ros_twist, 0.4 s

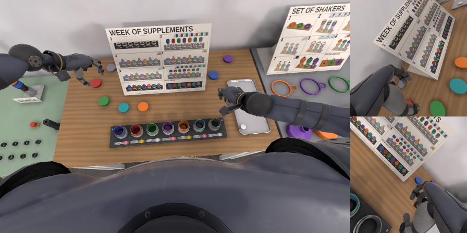R 374 -247 79, 0 0 -100, 98 18 0, 22, tips 16 22 106, 17 73 108, 7 44 74, -10 40 66, -21 39 59. L 520 300 153, 0 0 -100, -77 64 0, 58, tips 15 -10 124, 24 -83 126, 6 -83 125, -10 -40 66, -21 -39 60. Base. Head -6 69. Camera 106 -6 675, 36 -4 -93, -10 -100 0

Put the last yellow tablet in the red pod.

right_twist: {linear: {x: 0.075, y: -0.198, z: -0.039}, angular: {x: 0.00, y: 0.00, z: 0.00}}
right_gripper: {position: 0.022}
right_thumb: {thumb_x: 0.000, thumb_y: 0.000, thumb_z: 0.000}
right_index: {index_x: 0.000, index_y: 0.000, index_z: 0.000}
right_middle: {middle_x: 0.000, middle_y: 0.000, middle_z: 0.000}
right_ring: {ring_x: 0.000, ring_y: 0.000, ring_z: 0.000}
right_little: {little_x: 0.000, little_y: 0.000, little_z: 0.000}
left_twist: {linear: {x: 0.000, y: 0.000, z: 0.000}, angular: {x: 0.00, y: 0.00, z: 0.00}}
left_gripper: {position: 0.058}
left_thumb: {thumb_x: 0.000, thumb_y: 0.000, thumb_z: 0.000}
left_index: {index_x: 0.000, index_y: 0.000, index_z: 0.000}
left_middle: {middle_x: 0.000, middle_y: 0.000, middle_z: 0.000}
left_ring: {ring_x: 0.000, ring_y: 0.000, ring_z: 0.000}
left_little: {little_x: 0.000, little_y: 0.000, little_z: 0.000}
cmd_vel: {linear: {x: 0.000, y: 0.000}, angular: {z: 0.000}}
head: {pan: 0.00, tilt: 0.00}
